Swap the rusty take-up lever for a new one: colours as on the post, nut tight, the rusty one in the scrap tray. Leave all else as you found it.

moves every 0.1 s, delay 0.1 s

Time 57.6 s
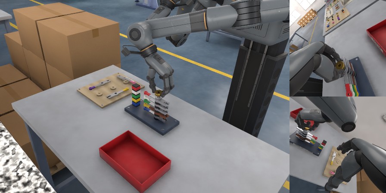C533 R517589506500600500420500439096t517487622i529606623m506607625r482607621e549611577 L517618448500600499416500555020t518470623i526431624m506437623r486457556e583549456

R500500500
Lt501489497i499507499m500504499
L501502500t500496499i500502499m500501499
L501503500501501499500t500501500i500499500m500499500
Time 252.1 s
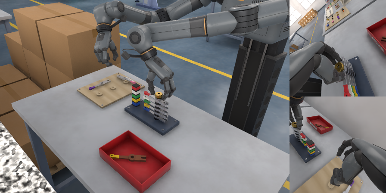C533 R468612493532595494463507407022t517520607i526573609m506544575r487540567e526587576 L517621447500600500416500554034t517479624i526428625m506428625r487459566e584554458

hold
L500500500500501500500t500495500i500505500m500505500
hold
L500500500500502500500t500495500i500505500m500506500
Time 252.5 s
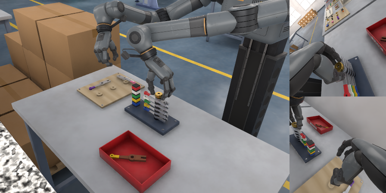C533 R468612493532595494463507407022t517520607i526573609m506544575r487540567e526587576 L517621447500600500416500555027t517475624i525431625m506432625r487459566e584554458

Lt500495500i500505500m500506500
L500499501500502500500i500501500m500506500
L500500501500504500500t500497499i500502499m500502499
L500500501500513500500t501490497i500506498m500504497r500500498
